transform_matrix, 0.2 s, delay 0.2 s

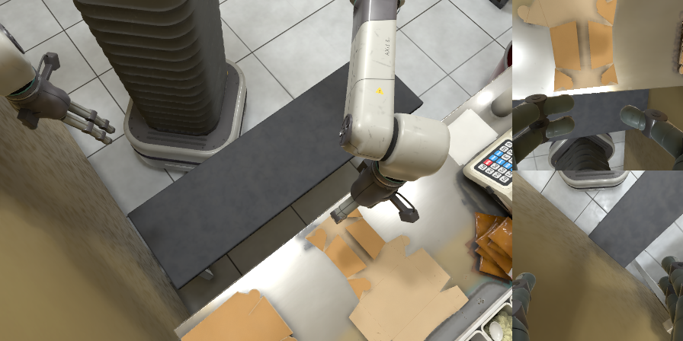R 490 3 210, 0 0 -100, 0 100 0, 126, tips 0 -75 146, 12 74 147, -12 74 147. L 557 560 153, 17 -11 -98, 64 -74 19, 42, tips 0 30 134, 12 -29 130, -12 -29 130. Camera 749 392 869, -32 -4 -95, -13 99 1
right matrix: -1.000 -0.001 -0.002 0.490 -0.001 1.000 -0.003 0.003 0.002 -0.003 -1.000 0.210; gripper: 0.126; thumb: 0.000 -0.075 0.146; index: 0.012 0.074 0.147; middle: -0.012 0.074 0.147
left matrix: 0.748 0.641 0.172 0.557 0.661 -0.742 -0.106 0.560 0.059 0.193 -0.979 0.153; gripper: 0.042; thumb: 0.000 0.030 0.134; index: 0.012 -0.029 0.130; middle: -0.012 -0.029 0.130

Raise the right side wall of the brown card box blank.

right matrix: -1.000 0.000 -0.002 0.490 0.000 1.000 -0.002 0.003 0.002 -0.002 -1.000 0.210
left matrix: 0.612 0.760 0.222 0.591 0.790 -0.604 -0.109 0.565 0.051 0.242 -0.969 0.136; gripper: 0.046; thumb: 0.000 0.032 0.130; index: 0.012 -0.030 0.131; middle: -0.012 -0.030 0.131
